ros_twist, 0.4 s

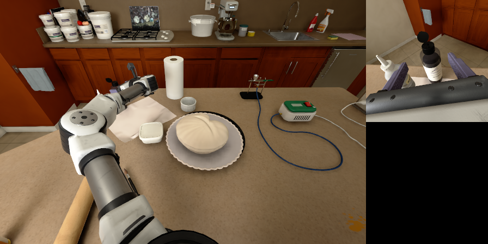R 971 319 1069, 50 79 -35, 85 -53 1, 89. Base. Head 0 42. Camera 254 0 1476, 74 0 -67, 0 -100 0

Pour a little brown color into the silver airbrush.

twist: {linear: {x: 0.039, y: 0.038, z: -0.065}, angular: {x: 0.00, y: 0.00, z: 0.00}}
gripper: {position: 0.089}
cmd_vel: {linear: {x: 0.000, y: 0.000}, angular: {z: 0.000}}
head: {pan: 0.00, tilt: 0.00}
